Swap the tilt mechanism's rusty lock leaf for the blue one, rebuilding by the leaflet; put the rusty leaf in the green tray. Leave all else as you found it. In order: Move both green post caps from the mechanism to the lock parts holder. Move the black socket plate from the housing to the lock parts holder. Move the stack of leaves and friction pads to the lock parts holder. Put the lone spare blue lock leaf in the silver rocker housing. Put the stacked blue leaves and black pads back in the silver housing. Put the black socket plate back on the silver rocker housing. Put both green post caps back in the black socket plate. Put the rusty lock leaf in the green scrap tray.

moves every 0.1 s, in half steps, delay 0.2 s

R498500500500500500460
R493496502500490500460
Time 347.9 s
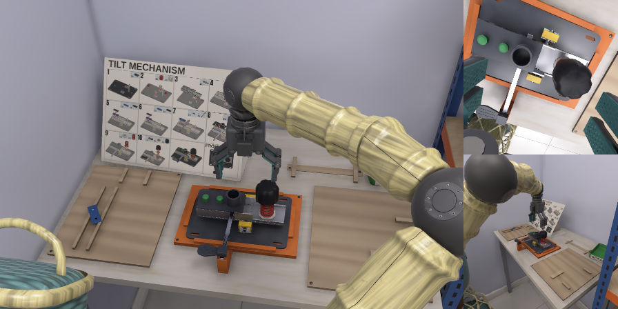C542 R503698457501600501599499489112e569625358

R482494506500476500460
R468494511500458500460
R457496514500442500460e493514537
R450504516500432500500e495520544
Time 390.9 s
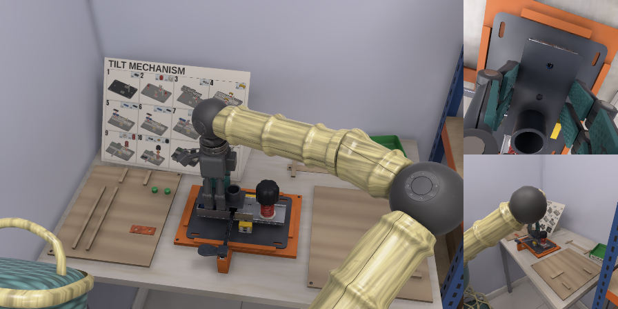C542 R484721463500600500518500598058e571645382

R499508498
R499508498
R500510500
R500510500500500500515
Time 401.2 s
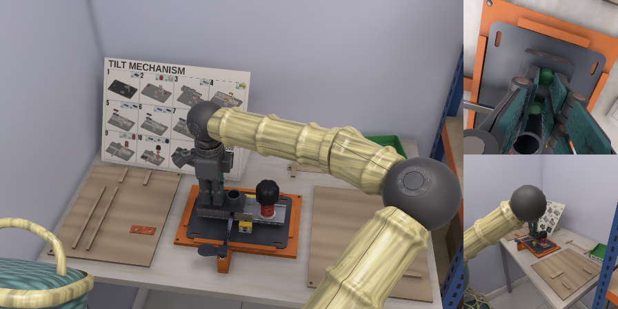C542 R481723464500600500518500598015e568644384

hold
hold
hold
R498480500
R492464498
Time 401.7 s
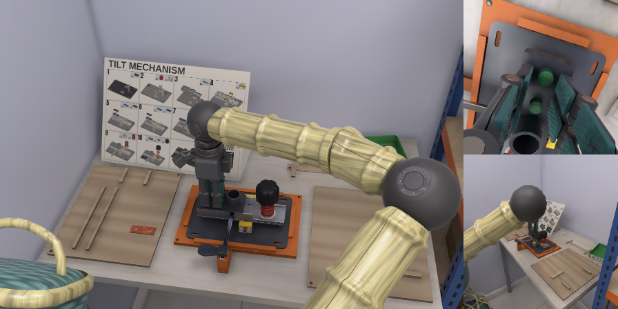C542 R481723464500600500518500598030e569644384

R463462491499500498500
R430474482497500495503e451470523
R401488477498500491500e431466536
R389502472500500492500e417464543
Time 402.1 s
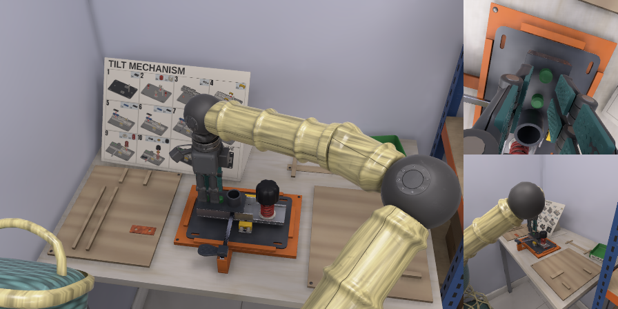C542 R478717463500600500518500598030e566641384

R386514471498500491500e410466545
R388524472498500493500e406474546
R401540475498500493500e415486544
R422550480500500494500e428496542
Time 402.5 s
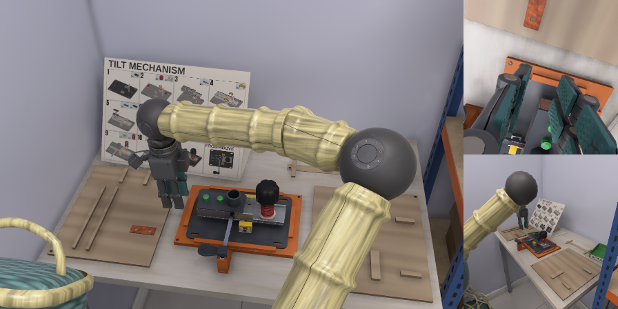C542 R455717457507600499518500598033e549633393

R453548488
R479538495499500498500
R497522497
hold
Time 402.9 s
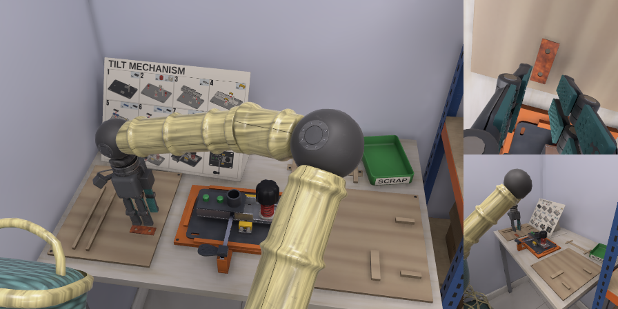C542 R438726453512599498518500598033e533631401

R500500500
hold
R500502500
R500516500
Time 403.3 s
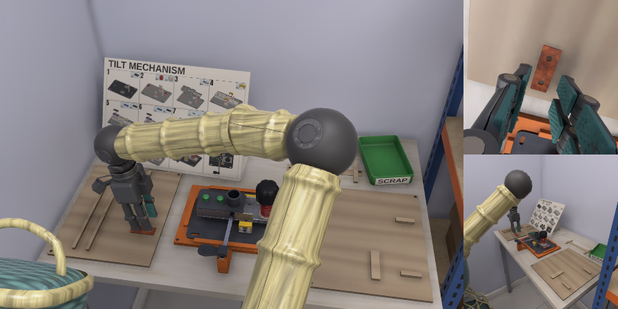C542 R438729453512599497518500598033e531632402

R500532500
R500536502
R500528502501502502500e503514511
R500516500
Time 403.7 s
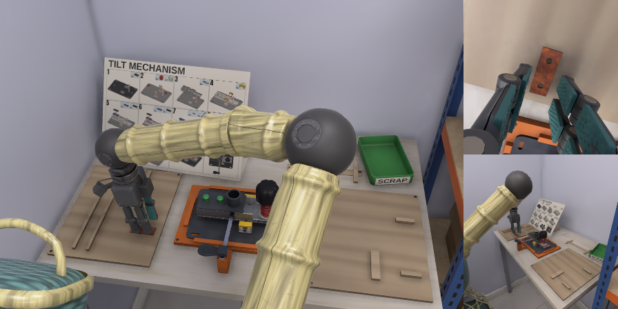C542 R438732453512599497518500598033e531633404

R500508500500500500500
hold
hold
R500504500500500500467
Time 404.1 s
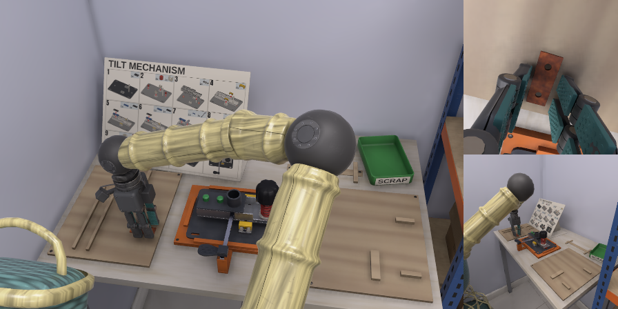C542 R438737453512599498518500598033e531635405

hold
hold
hold
hold
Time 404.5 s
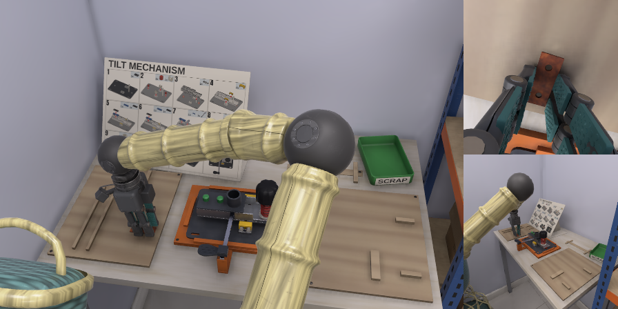C542 R438737454512599498518500598023e531635405

hold
R500484498
R502460499
R509426504500496498500e515480475
R524404510500492498500e523478467
